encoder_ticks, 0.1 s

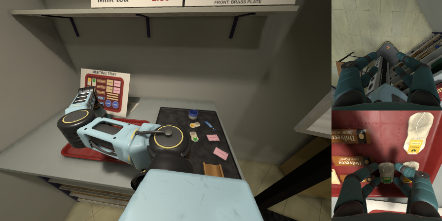R joints 87 6 94 54 90 85 119, 514 -542 821, 0 0 -100, 100 1 0, 32, tips 19 -25 131, 19 24 131, -19 22 131, -19 -22 130. L joints 27 116 13 133 -44 101 0, 265 289 1070, 0 0 -100, 71 -70 0, 40, tips 19 28 131, 19 -28 131, -19 -28 131, -19 28 131. Torso joints 599. Base. Head -83 37. Camera 63 -87 1314, 9 -79 -60, -99 -12 0
3035,2115,3120,2668,3074,3012,3404,32,19,-25,131,19,24,131,-19,22,131,-19,-22,130,2356,3372,2197,3560,1551,3195,2043,40,19,28,131,19,-28,131,-19,-28,131,-19,28,131,599,0,0,2048,1103,2467

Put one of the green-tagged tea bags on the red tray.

3034,2115,3122,2668,3075,3010,3403,32,19,-26,131,19,25,131,-19,23,131,-19,-23,130,2355,3373,2197,3560,1551,3195,2043,40,19,28,131,19,-28,131,-19,-28,132,-19,28,131,599,0,0,2048,1103,2467
